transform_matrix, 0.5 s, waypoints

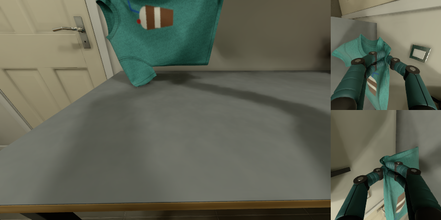R 702 -181 318, 77 1 -64, -64 0 -77, 0, tips 0 -3 144, 12 8 146, -12 8 146. L 694 196 315, 76 0 -64, 64 1 76, 0, tips 0 7 146, 12 -9 147, -12 -10 147. Base. Head 0 32. Camera 189 0 161, 85 0 -52, 0 -100 0
right matrix: 0.011 -0.637 0.771 0.702 -1.000 -0.005 0.010 -0.181 -0.003 -0.771 -0.637 0.318; gripper: 0.000; thumb: 0.000 -0.003 0.144; index: 0.012 0.008 0.146; middle: -0.012 0.008 0.146
left matrix: -0.010 0.645 0.764 0.694 1.000 0.010 0.004 0.196 -0.005 0.764 -0.645 0.315; gripper: 0.000; thumb: 0.000 0.007 0.146; index: 0.012 -0.009 0.147; middle: -0.012 -0.010 0.147
base: 0.000 0.000 0.000
head: 0.001 0.550

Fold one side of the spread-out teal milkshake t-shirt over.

right matrix: 0.006 -0.500 0.866 0.727 -1.000 -0.001 0.006 -0.181 -0.002 -0.866 -0.500 0.354; thumb: 0.000 0.022 0.129; index: 0.012 -0.011 0.136; middle: -0.012 -0.012 0.136
left matrix: -0.009 0.512 0.859 0.719 1.000 0.008 0.006 0.196 -0.004 0.859 -0.512 0.350; thumb: 0.000 -0.021 0.129; index: 0.012 0.014 0.135; middle: -0.012 0.012 0.136
head: -0.002 0.548
